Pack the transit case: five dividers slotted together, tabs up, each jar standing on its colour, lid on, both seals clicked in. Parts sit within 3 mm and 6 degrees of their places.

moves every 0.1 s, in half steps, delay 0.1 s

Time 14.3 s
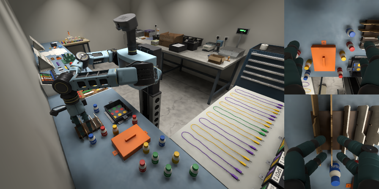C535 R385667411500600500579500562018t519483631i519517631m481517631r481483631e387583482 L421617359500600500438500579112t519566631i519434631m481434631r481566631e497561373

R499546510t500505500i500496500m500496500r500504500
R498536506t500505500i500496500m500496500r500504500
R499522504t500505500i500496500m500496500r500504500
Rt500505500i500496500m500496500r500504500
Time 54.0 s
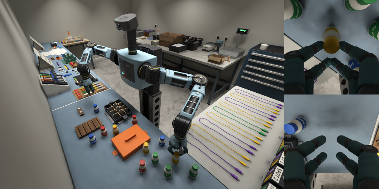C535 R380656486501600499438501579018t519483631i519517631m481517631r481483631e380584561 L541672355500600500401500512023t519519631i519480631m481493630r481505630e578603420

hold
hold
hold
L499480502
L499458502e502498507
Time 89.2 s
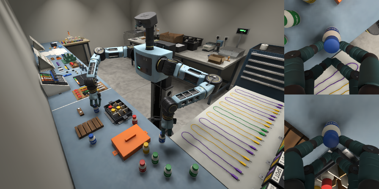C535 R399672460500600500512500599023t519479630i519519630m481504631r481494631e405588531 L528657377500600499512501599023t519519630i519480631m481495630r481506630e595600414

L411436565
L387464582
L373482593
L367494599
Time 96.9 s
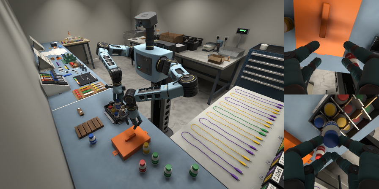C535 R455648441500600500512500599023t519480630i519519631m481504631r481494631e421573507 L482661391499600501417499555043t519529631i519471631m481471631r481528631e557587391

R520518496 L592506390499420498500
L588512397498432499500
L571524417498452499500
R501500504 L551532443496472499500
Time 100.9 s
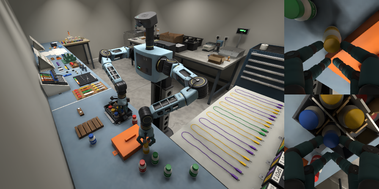C535 R457671440499600500513500599023t519480630i519519631m481504631r481494631e423585502 L499672370500600500401500512028t519522631i519478631m481493631r481509631e567592394

Rt500500501i500501500m500499500r500499500 Lm500501500r500498500
R501498502t500498500i500502500m500502500r500498500 Lt500496499i500506498m500506497r500494497
Rt500496500i500504500m500504500r500496500 Lt500496500i500504500m500502500r500496500
R501494502t500489500i500510500m500516500r500485500 Lt500498500i500499500r500497500
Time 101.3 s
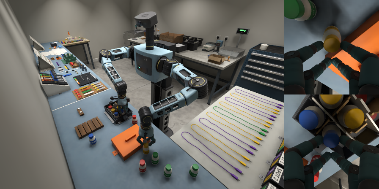C535 R457671440499600500513500599026t519478631i519521631m481506632r481491632e423585502 L499672370500600500401500512027t519522631i519479630m481494631r481507631e567592394

R499488502t500489500i500510500m500521499r500481499 Lt500497499i500504499m500506497r500494497
R499472504t500496500i500504500 L501486504t500494498i500512497m500513494r500488494
R499452502500498500500t500502500 L501468502t500491496i500517494m500517490r500484491
R495434509500496500500 L499434504t500491497m500516491r500485492
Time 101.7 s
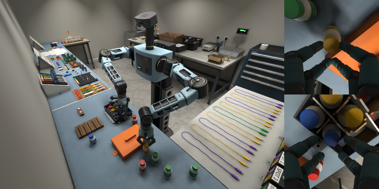C535 R457670440500600500512500599045t519468631i519530631m481524631r481475631e423585502 L499672370500600500401500512024t519520631i519480631m481494631r481506631e567592394

R488428519500490500500i500499500m500502500 L498400506t500490497m500517491r500484492
R471434541500484500500 L492380520
R447454571500476500500e472478535 L483382543e503476503
R423472600500468500500e439472596 L466406575
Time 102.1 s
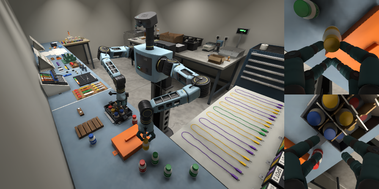C535 R455658443499600500507500600041t519471631i519529631m481528631r481472631e418577509 L498657372500600500401500512023t519520630i519481630m481495631r481506631e571590395

R408488622501462498500e431480623 L450438608
R398494634501456498500e431490644 L438466634
R397500638501450498500e443496650 L433484651
R397500638502448501500 L430494659500500500500
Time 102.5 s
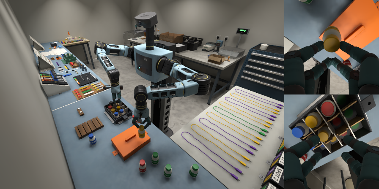C535 R440656462500600499486501599041t519471631i519529631m481528631r481472631e407575530 L490647388500600500401500512023t519520630i519481630m481495631r481506631e565585393

R397502638502448501500 L430498660
R397500638502450501500 L429500662
R397500638502450501500 L429500662
R397502636502456501500 L429500664
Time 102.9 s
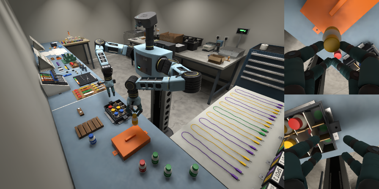C535 R423656483500600499458501591041t519471631i519529631m481528631r481472631e404577557 L478646413500600499401500512023t519520630i519481630m481495631r481506631e548580390

R401502633502462501500e530528647 L427500664e344470519
R414502616502472501500e535532624 L427500662e339472534
R432500592502480501500e532534594 L427500662e338476551
R455500564e523532561 L433502655e349484562
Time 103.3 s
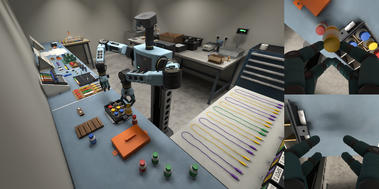C535 R409656501501600499442501581041t519471631i519529631m481528631r481472631e407580575 L468646435501600499401501512023t519520630i519481630m481495631r481506631e529576392

L440504641
R491500516 L453510613
L468520576
L485522543
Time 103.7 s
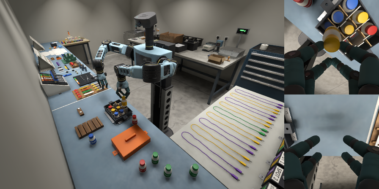C535 R403656509501600499438501578041t519471631i519529631m481528631r481472631e410584584 L457647458501600499401501512023t519520630i519481630m481495631r481506631e506574402

L494518519
hold
L501502502
hold
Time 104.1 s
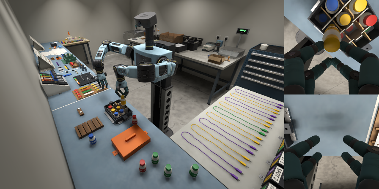C535 R403656509500600500438500579041t519471631i519529631m481528631r481472631e410584584 L455650463500600500401500512023t519520630i519481630m481495631r481506631e501575406

hold
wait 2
R503498497 L505498497
L505500497
R503498497 L505500497
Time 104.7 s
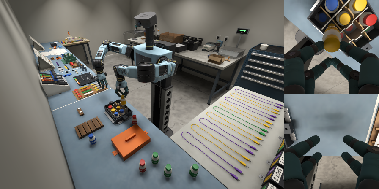C535 R403656509500600500438500579041t519471631i519529631m481528631r481472631e410584583 L455650463500600500401500512023t519520630i519481630m481495631r481506631e501576405

hold
R504498499
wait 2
L504506501
L504518501
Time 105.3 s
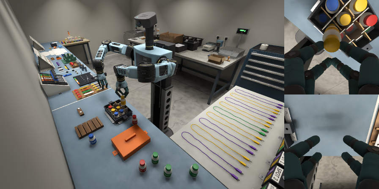C535 R403656509500600500438500579041t519471631i519529631m481528631r481472631e410584583 L455650463500600500401500512023t519520630i519481630m481495631r481506631e502576405

L504536501
L504550501
L504558499
L504562501499500502500
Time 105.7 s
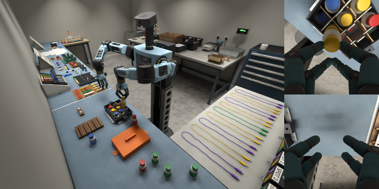C535 R403656509500600500438500579041t519471631i519529631m481528631r481472631e410584583 L455655463500600500401500512023t519520630i519481630m481495631r481506631e500578406

L504562499
L504562501
L502552499
L502542499
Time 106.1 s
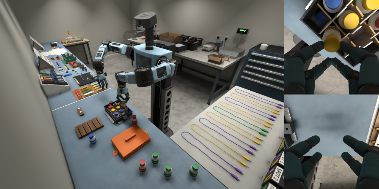C535 R403656509500600500438500579041t519471631i519529631m481528631r481472631e410584583 L455665463500600500401500512023t519520630i519481630m481495631r481506631e498583406

L502526499
L504516499
L502508501
hold
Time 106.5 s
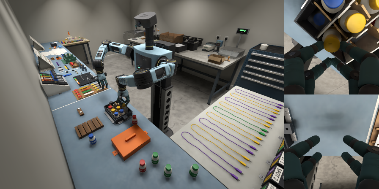C535 R403656509500600500438500579041t519471631i519529631m481528631r481472631e410584583 L455671463500600500401500512023t519520630i519481630m481495631r481506631e497586407

L502500501
hold
hold
Lt500496499i500508497m500509496r500492496
L502496499t500501500i500501500m500501500r500501500
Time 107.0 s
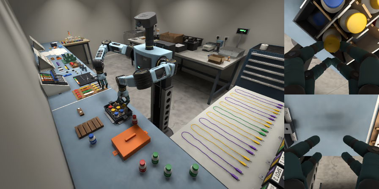C535 R403656509500600500438500579041t519471631i519529631m481528631r481472631e410584583 L455671463500600500401500512023t519520630i519481630m481495631r481506631e497586407

Lt500502500i500498500m500498500r500502500
Lt500504500i500496500m500496500r500504500
L504492501t500510500i500489500m500484500r500515500
L504484501t500512500i500488500m500479500r500520500
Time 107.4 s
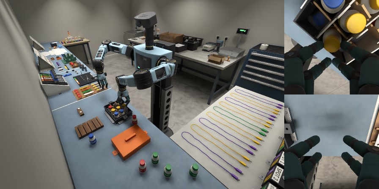C535 R403656509500600500438500579041t519471631i519529631m481528631r481472631e410584583 L455671463500600500401500512034t519526631i519476631m481489631r481512631e497586407

L502466499t500506501i500494501m500482500
L504452493t500499500i500500501
L511448470i500502500e531466480
L522454442r500502500
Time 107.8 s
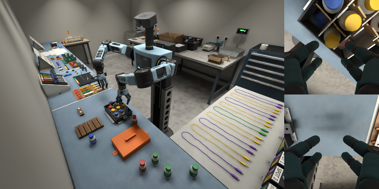C535 R403656509500600500438500579041t519471631i519529631m481528631r481472631e410584583 L456665462499600500401499512044t519530631i519470631m481472631r481528631e499583405

L533468406
L542482377
L548492358
L550498350
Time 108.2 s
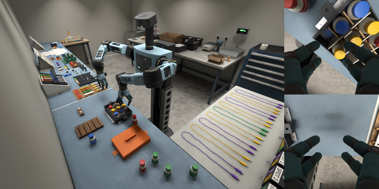C535 R403656509500600500438501579041t519471631i519529631m481528631r481472631e410584583 L460661448499600500401499512042t519529631i519471631m481471631r481529631e510580399

L551500346
L551500346e622510471
L552500344e617508481
L552500344
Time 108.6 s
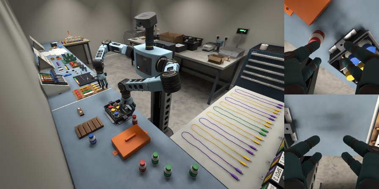C535 R403656509500600500438500579041t519471631i519529631m481528631r481472631e410584583 L469660420499600501401499512042t519529631i519471631m481471631r481529631e536581390

L552500344
L552500344
L552500344
L552500344
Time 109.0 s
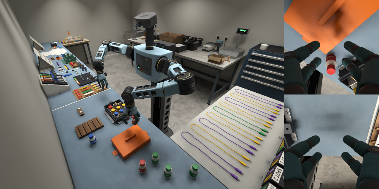C535 R404656509500600500438500579041t519471631i519529631m481528631r481472631e410584583 L477660395499600501401499512042t519529631i519471631m481471631r481529631e551584390

L552500344
L552500344e524508503
L550500344498500499500e508504500
L550500346e490502497
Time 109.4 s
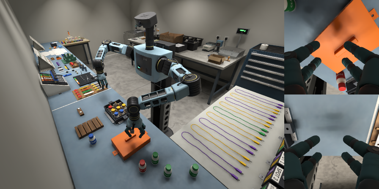C535 R404656509500600500438500579041t519471631i519529631m481528631r481472631e410584583 L484661374499600501401499512042t519529631i519471631m481471631r481529631e556586391

L548506351e480504496
L543514367e472508496
L534524397e464510493
L523530432
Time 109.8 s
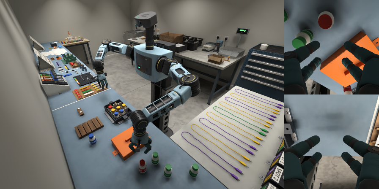C535 R404656509500600500438500579041t519471631i519529631m481528631r481472631e410584583 L491662350499600501401499512042t519529631i519471631m481471631r481529631e555587390

L513524464
hold
L503504497
hold
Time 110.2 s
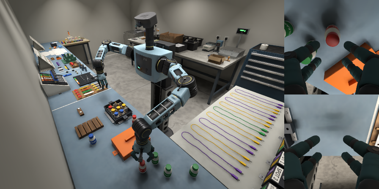C535 R404656509500600500438500579041t519471631i519529631m481528631r481472631e410584583 L494666344500600500401499512042t519529631i519471631m481471631r481529631e551588390

hold
hold
hold
L499498504
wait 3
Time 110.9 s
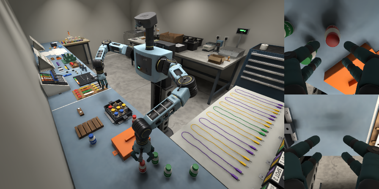C535 R404656509500600500438500579041t519471631i519529631m481528631r481472631e410584583 L493666344500600500401500512042t519529631i519471631m481471631r481529631e551588390

hold
L499516502t500496501i500505500m500506500r500495500
L499530502
L499536504t500495500i500505500m500506500r500495500
L499530502t500494500i500505500m500506500r500495500
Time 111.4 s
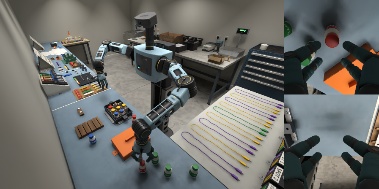C535 R404656509500600500438500579041t519471631i519529631m481528631r481472631e410584583 L493668344500600500401500512036t519527631i519474631m481475631r481526631e551589390

L499518502t500494500i500505500m500506500r500495500
L501510502500500500500t500495500i500504500m500506500r500495500
L501504502t500499500i500501500m500506500r500495500
Li500499500m500506500r500495500
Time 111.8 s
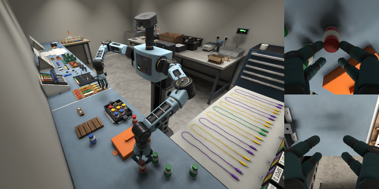C535 R404656509500600500438500579041t519471631i519529631m481528631r481472631e410584583 L493672344500600500401500512026t519520631i519478631m481482631r481519631e549590389

Lm500506500r500495500
Lm500506500r500495500
Lm500506500r500495500
Lm500506500r500495500
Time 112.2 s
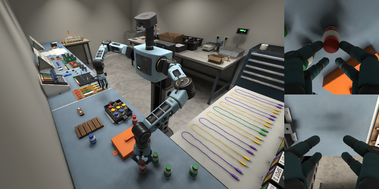C535 R404656509500600500438500579041t519471631i519529631m481528631r481472631e410584583 L493672344500600500401500512028t519521631i519477631m481489631r481514631e549590389

Lm500506500r500495500
Lr500495500
Lr500495500
Lt500497499i500503499m500504498r500497499
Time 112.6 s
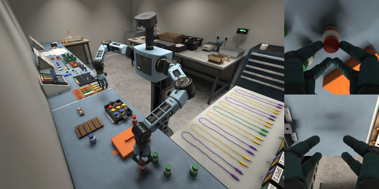C535 R404656509500600500438500579041t519471631i519529631m481528631r481472631e410584583 L493672344500600500401500512028t519521631i519477631m481494632r481508632e549590389

Lt500493498i500509497m500510495r500492496
Lt500489496i500515495m500515491r500486492
Lt500489497i500517495m500517491r500484492
hold
Lt500490497
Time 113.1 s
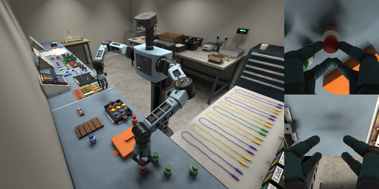C535 R404656509500600500438500579041t519471631i519529631m481528631r481472631e410584583 L493672344500600500401500512023t519518631i519479631m481496631r481507631e549590389

hold
L501488502i500517494
L501472502
L501442502
L499410504
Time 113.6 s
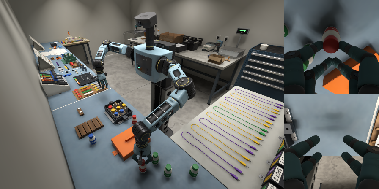C535 R404656508500600500438500579041t519471631i519529631m481528631r481472631e410584583 L493670344500600500401500512023t519518631i519479631m481496631r481507631e550589389

L496388513
L488384532
L475402561
L460428595
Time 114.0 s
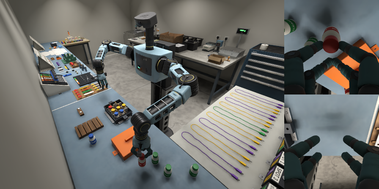C535 R404656509500600500438500579041t519471631i519529631m481528631r481472631e410584583 L492654347499600500401499512023t519518631i519479631m481496631r481507631e555585390

L448458620e503478503
L441478639
L436492648
L435498651
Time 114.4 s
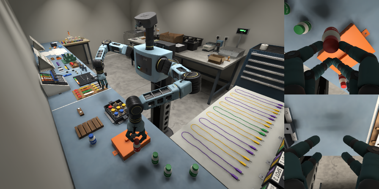C535 R404656509500600500438500579041t519471631i519529631m481528631r481472631e410584583 L485647362500600499401500512023t519518631i519479631m481496631r481507631e556582391

L434500653
L434500653e440476498
L434500653
L436500654
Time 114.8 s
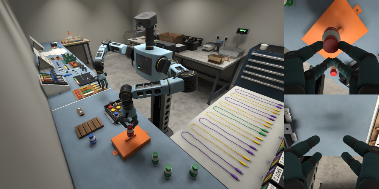C535 R404656509500600500438500579041t519471631i519529631m481528631r481472631e410584583 L474646385500600499401500512023t519518631i519479631m481496631r481507631e550580390

L436500654
L436500654
L434500653502500501500e386478524
L434500653e381478532
